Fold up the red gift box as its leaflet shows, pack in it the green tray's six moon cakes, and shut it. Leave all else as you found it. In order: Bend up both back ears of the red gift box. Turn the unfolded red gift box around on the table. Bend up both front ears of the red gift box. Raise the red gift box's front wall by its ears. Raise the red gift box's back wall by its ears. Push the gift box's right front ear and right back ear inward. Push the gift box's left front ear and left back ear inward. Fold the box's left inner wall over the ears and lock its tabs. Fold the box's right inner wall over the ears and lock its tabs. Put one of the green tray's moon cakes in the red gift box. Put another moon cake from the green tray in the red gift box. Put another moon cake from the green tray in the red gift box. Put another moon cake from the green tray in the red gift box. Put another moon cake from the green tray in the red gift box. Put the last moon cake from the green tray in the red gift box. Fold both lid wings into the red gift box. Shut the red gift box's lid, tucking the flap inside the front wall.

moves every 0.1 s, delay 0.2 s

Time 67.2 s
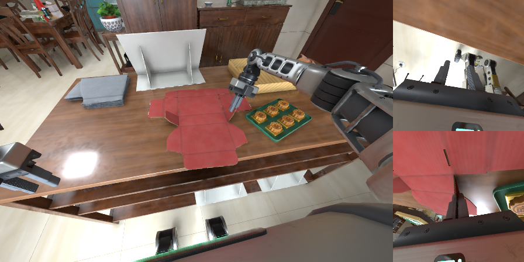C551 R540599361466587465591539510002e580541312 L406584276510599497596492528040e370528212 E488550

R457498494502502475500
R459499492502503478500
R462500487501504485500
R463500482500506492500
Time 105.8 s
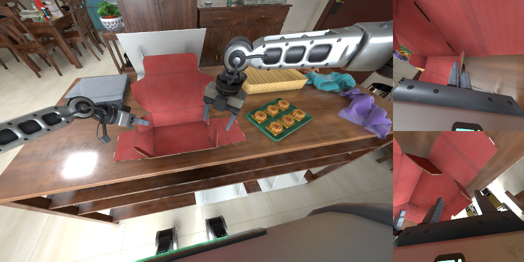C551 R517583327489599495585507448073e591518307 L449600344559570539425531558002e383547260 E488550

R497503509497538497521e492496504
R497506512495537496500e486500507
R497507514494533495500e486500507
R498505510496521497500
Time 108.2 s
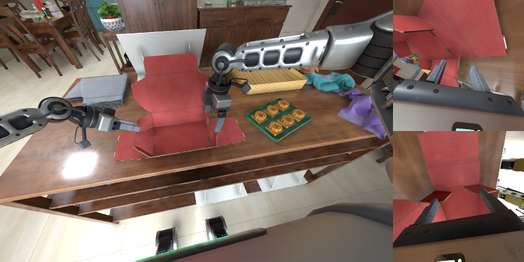C551 R515590338494600497526498404098e583519312 L439596335561572535429528565071e378545252 E488550

R498513500498502500500 L495506488503528519500
R498513499498502499489 L495507487503527519516
R499514500499502499500 L494508487503527518500
R499513500499503500488 L495507488503526517500
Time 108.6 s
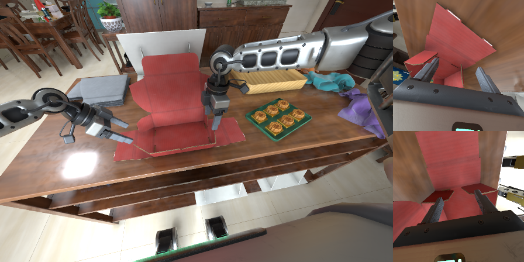C551 R514591338493600496524498403063e582519312 L435598328551584517455510589102e378543253 E488550

R499516500500503500500 L497505493502516511500
R499514500501503500490
R500515500501502499500 L500501501
R500512500501502499485
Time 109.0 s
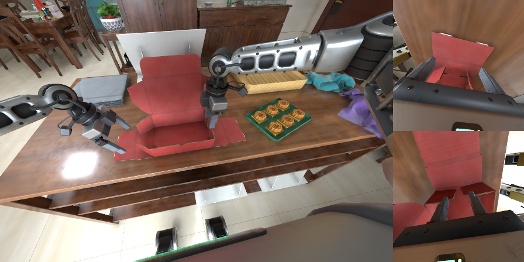C551 R513593338493600497521499402036e581520313 L433600323537593507482499598104e379541256 E488550

hold
R500507500500501500500
hold
hold
hold
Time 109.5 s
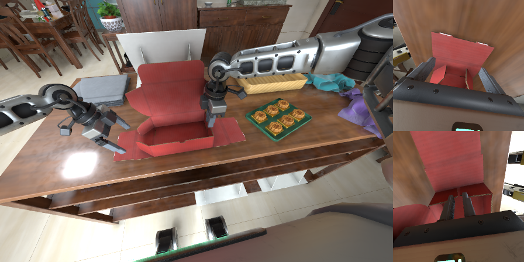C551 R513594338493600499519500402020e581521313 L434600324537593507482500598104e379541257 E488550

hold
hold
L500501501
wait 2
L509501503501500501500
L517501505503500501497
L519501505504501501500
R500507500 L517501504503501500494
L516500504
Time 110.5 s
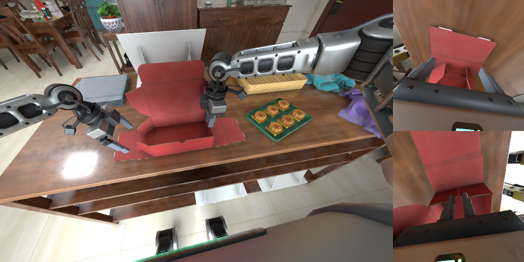C551 R513594338493600499519500402020e581521313 L437600325536593509482497598101e380541258 E488550

L515500503500500500486e505498509
L515500503
L515499504500500500482
L522500505
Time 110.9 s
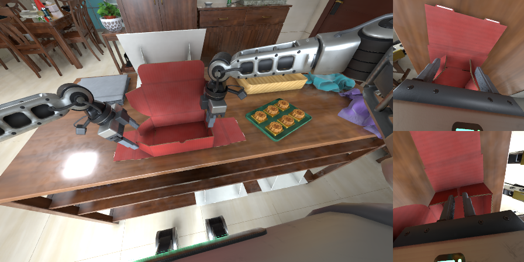C551 R513594338493600499519500402020e581521313 L444600326536593511483495598081e382541262 E488550

L529500507500500499500
L533501507500500497500
L532501506501500496520
L529500505501500496500
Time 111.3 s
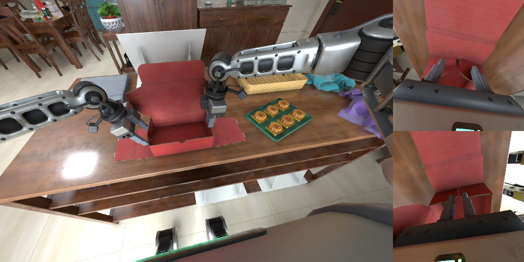C551 R513594338493600499518500402020e581521313 L454600328536593511483495598064e387542267 E488550

L522500505500500497528
L515500504
L510501503
L506501501
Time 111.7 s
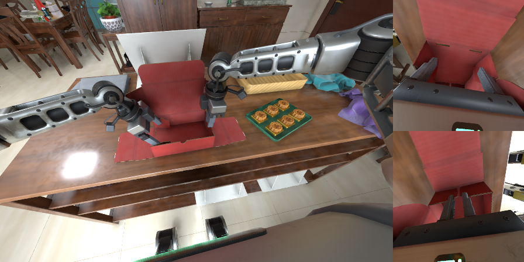C551 R512594338493600499518501402019e581521313 L465600330540591512482495598104e392544273 E488550

L503501500500500500490
L498501499500500500490
L490501499500500500490
L477501497500500502460
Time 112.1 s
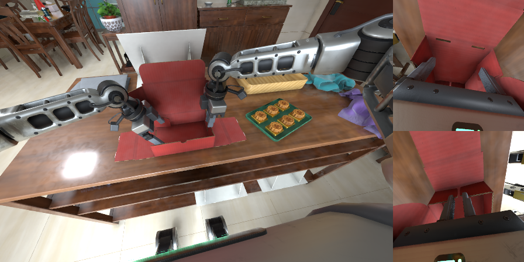C551 R512595338493600499518501402019e581521313 L468600330541590512482495598094e393544274 E488550

L467501494499500503490
L457500492499500504503
L450500491498500506506
L448501491496500509500e484487481
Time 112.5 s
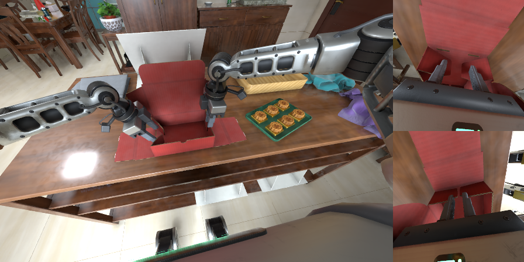C551 R512595338493600499518501402019e581521313 L459600328539591512482495598058e389543269 E488550

L448502491494500512490
L449502491494500515500
L451504492494499516466
L458508493495499516500
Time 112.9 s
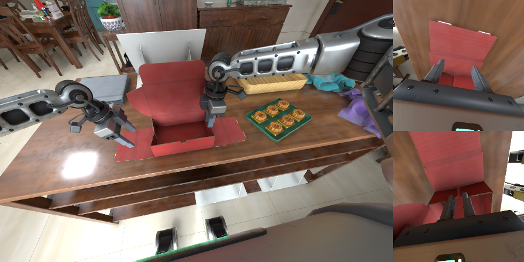C551 R512595338493600499518501402019e581521313 L437600324527596507483497598056e382539261 E488550

L468510495497500515500
L482508497498500510500
L493503499499500504500
hold
